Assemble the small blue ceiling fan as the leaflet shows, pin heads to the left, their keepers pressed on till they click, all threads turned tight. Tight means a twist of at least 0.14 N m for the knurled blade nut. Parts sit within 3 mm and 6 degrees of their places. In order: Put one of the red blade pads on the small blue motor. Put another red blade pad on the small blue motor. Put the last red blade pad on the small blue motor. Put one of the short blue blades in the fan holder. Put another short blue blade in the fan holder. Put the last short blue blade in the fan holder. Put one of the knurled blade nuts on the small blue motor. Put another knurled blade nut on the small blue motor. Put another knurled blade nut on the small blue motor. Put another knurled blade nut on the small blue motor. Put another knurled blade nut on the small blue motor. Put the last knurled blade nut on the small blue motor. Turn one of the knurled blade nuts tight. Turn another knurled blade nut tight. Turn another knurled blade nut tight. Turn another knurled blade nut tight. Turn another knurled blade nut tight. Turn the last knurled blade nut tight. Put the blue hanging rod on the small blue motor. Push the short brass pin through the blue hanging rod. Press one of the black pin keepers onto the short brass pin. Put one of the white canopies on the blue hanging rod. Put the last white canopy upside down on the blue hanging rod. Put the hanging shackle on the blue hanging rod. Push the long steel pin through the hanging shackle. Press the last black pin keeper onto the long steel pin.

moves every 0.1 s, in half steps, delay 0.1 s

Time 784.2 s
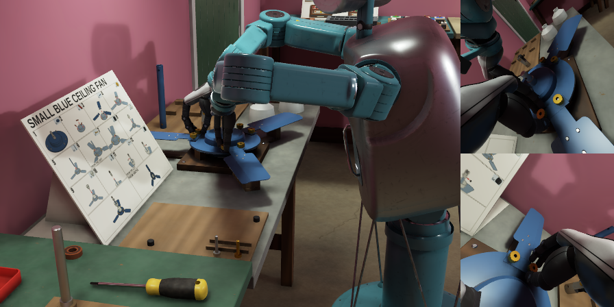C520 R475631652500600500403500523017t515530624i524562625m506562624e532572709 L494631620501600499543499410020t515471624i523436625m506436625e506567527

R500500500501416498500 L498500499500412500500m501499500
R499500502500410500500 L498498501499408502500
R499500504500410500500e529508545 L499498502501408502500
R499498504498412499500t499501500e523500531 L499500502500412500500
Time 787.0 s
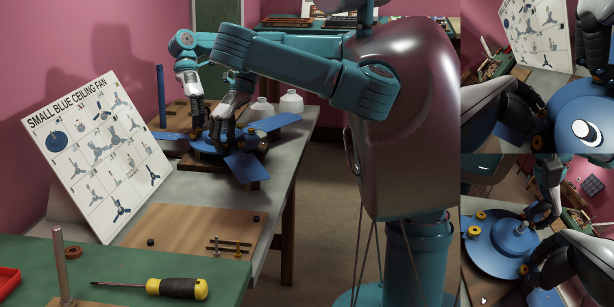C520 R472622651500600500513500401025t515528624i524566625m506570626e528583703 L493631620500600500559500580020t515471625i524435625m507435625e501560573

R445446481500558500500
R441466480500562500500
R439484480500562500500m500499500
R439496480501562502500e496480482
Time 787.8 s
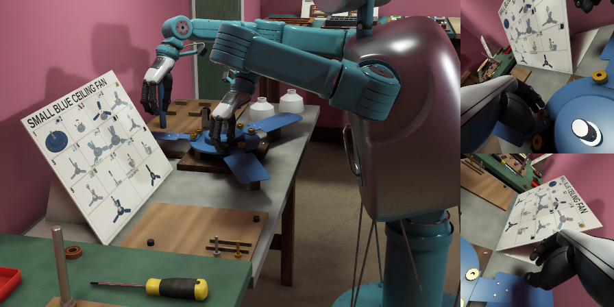C520 R447615642501600500431500428023t515528624i524566625m506566625e526575691 L493631620500600500559500580020t515471625i524435625m507435625e501560573

R448558484501552502500
R458564487502542501500
R472552490501528502500
R485534496499516502500
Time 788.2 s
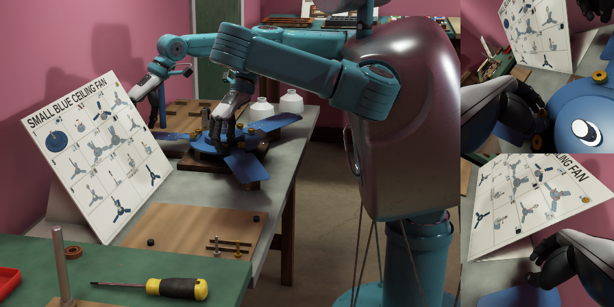C520 R438627639500600500412500453023t515528625i524566625m506566625e524580681 L493631620500600500559500580020t515471625i524435625m507435625e501560573

R494516498
hold
R500502500
hold
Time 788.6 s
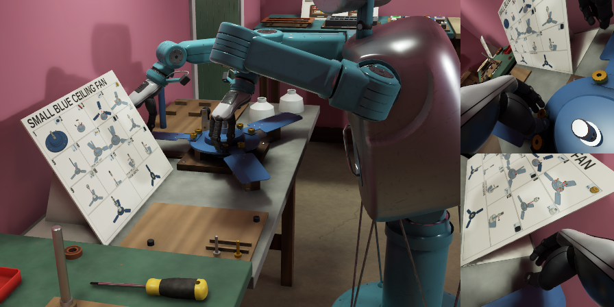C520 R437629639500600500411500455023t515528625i524566625m506566625e524581680 L493631620500600500559500580020t515471625i524435625m507435625e501560573

hold
hold
hold
R501500498
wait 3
R500514500
R499528502
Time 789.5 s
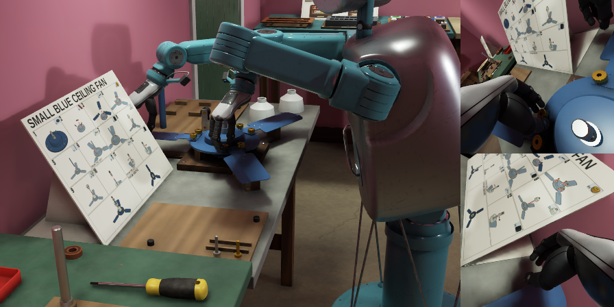C520 R437629639500600500411500455023t515528624i524566625m506566625e524581680 L493631620500600500559500580020t515471625i524435625m507435625e501560573

R499528502
R499518504
R501510504
R502504507
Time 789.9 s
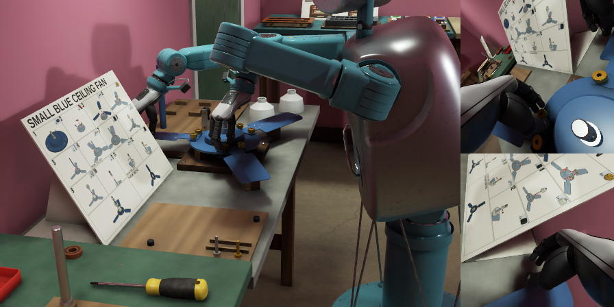C520 R437634639500600500411500455023t515528625i524566625m506566625e524584681 L493631620500600500559500580020t515471625i524435625m507435625e501560573

R502500509
R502500509e501490511
Re500492506
hold
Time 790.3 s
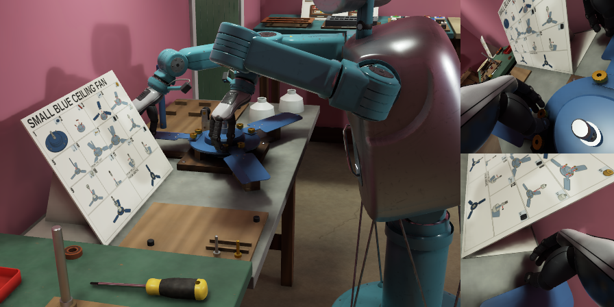C520 R438634641500600500411500455023t515528624i524566625m506566625e524583683 L493631620500600500559500580020t515471625i524435625m507435625e501560573

hold
hold
R500498494
R499498489
R499488489
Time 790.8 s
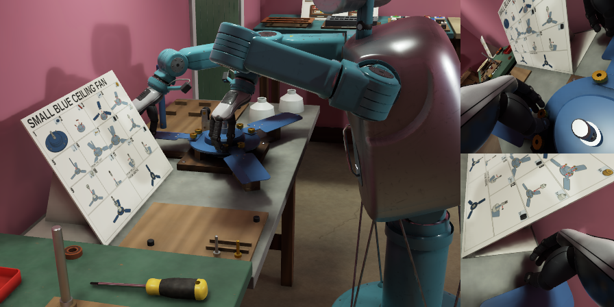C520 R438634640500600500411500455023t515528624i524566625m506566625e524583681 L493631620500600500559500580020t515471625i524435625m507435625e501560573

R497478495
R499472498
R501474498
R500484500
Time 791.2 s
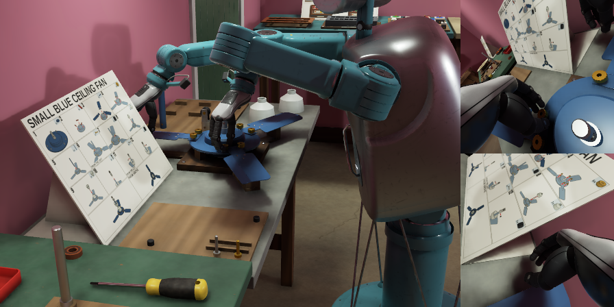C520 R437629639500600500411500455023t515528624i524566625m506566625e524580680 L493631620500600500559500580020t515471625i524435625m507435625e501560573

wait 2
Lt500502500i500498500m500498500
hold
R500496500 Li500499500
R502482501 L500496500
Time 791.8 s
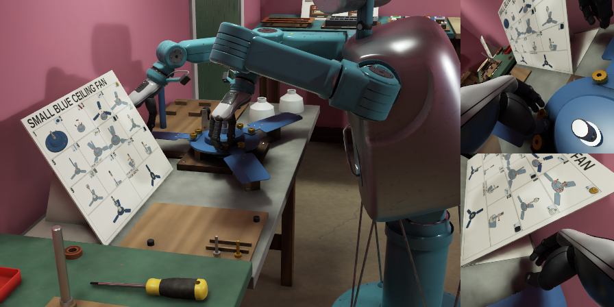C520 R437628639500600500411500455023t515528624i524566625m506566625e524580680 L493631620500600500559500580024t514472625i524434625m507434625e501560573

R506468502500496500500 L500492500e505490505
R521472508500478500500 L500488500e507482504
R540484515500458500500 L500488500e508480502
R560496522500438500500 L500490500e509482506
